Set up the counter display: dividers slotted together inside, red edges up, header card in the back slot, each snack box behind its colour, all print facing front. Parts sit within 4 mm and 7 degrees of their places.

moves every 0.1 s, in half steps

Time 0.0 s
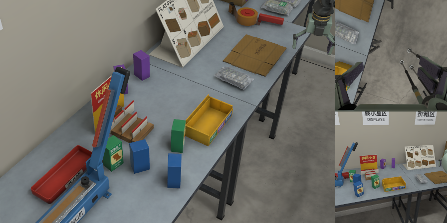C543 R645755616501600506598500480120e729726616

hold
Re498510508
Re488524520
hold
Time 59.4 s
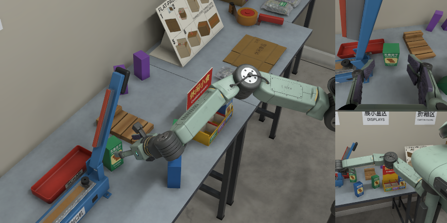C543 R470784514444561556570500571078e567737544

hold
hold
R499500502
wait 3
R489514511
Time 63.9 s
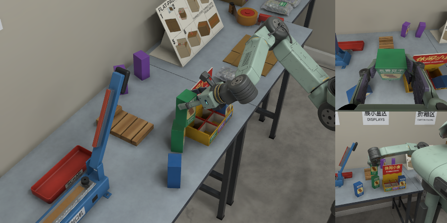C543 R524757545438561548562501579059e599723598

R552512566502494499500
R540534573500494500500
R531552577500494500500
R523560568500494500500
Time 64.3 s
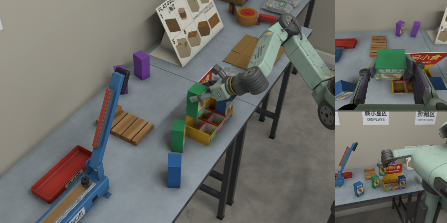C543 R533764560435561546557500582059e615730612

R516564556500494500500
R511566536
R506564516
R501548502
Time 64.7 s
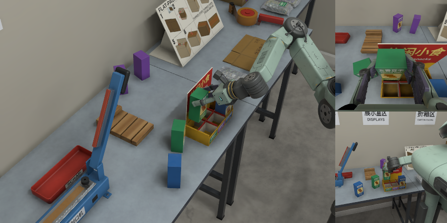C543 R536778568434561544555500583059e623739619

R500530500
hold
R501502498
R501500498
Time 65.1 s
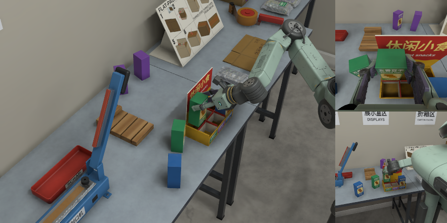C543 R536782568434561544555500583059e622740619

hold
hold
R498510501
R498522501502500501500
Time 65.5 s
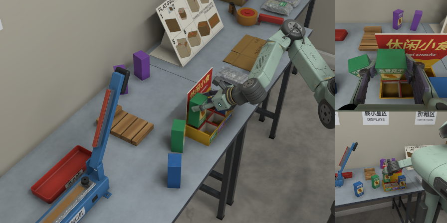C543 R536783569434561544555500583059e622741619

R498534501
R498542499
R500550500
R500552500
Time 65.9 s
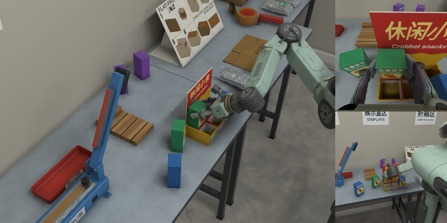C543 R535793569434560544555499583059e620745620

R500542500
R502526501
hold
hold
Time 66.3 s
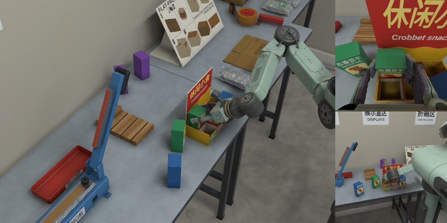C543 R535798569434560544555500583059e619748620

R501502498
hold
R500502500500498500508
hold
R500500500500500500500
hold
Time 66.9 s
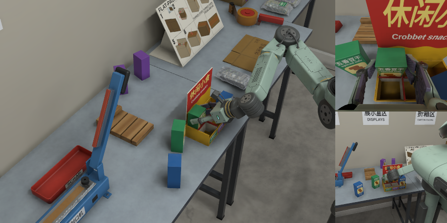C543 R536798569433560544555500584067e619748620

hold
hold
R500486500
R500468500
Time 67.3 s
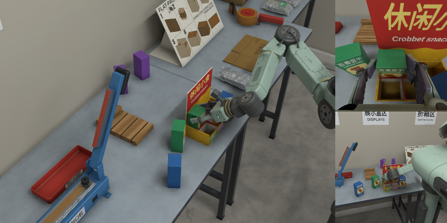C543 R535796569433560544555500584067e619748620

R500442500
R498420499
R498410499
R499412496499500498500
